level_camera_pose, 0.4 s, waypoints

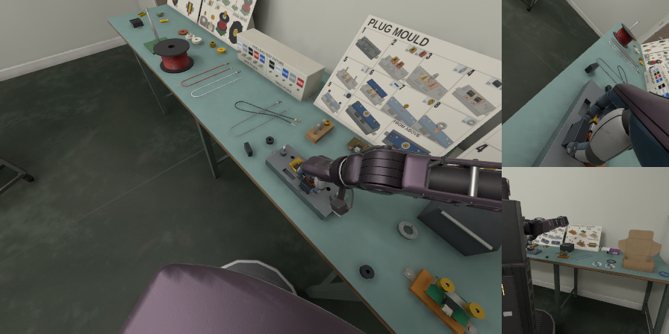R 145 441 236, 1 100 2, -63 -1 77, 18, tips 13 18 105, 12 59 105, 5 37 53, -8 35 47, -18 35 43. Base. Camera 499, 0 83 55, 100 0 0
R536610309501600502437499577018t500500500i500500500m500500500r500500500l500500500 B500500500

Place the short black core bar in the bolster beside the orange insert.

R536611310501600502437499577002t501518495i503483495m500500501l500499501
